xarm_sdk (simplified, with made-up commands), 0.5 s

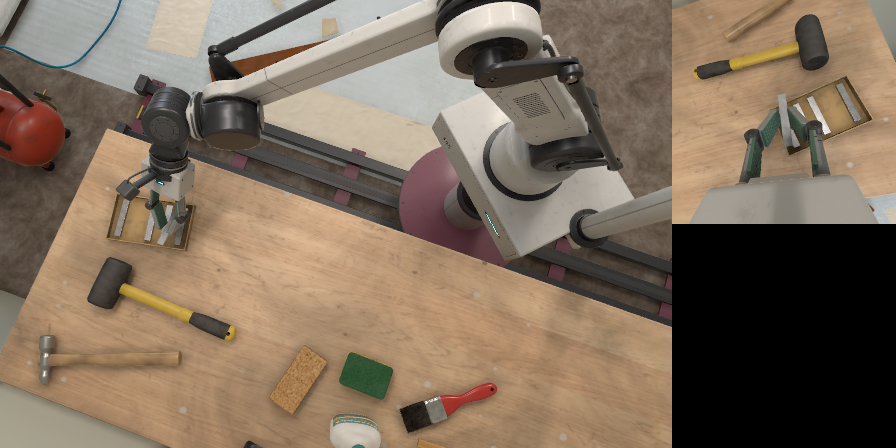R 795 -180 79, 48 41 -78, 64 -77 -1, 13. Camera 573 110 987, -9 -16 -98, -90 44 1
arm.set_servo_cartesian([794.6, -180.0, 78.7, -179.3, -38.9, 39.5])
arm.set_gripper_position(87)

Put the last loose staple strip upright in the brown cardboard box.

arm.set_servo_cartesian([863.6, -240.0, 60.0, -180.1, -39.2, 54.8])
arm.set_gripper_position(62)
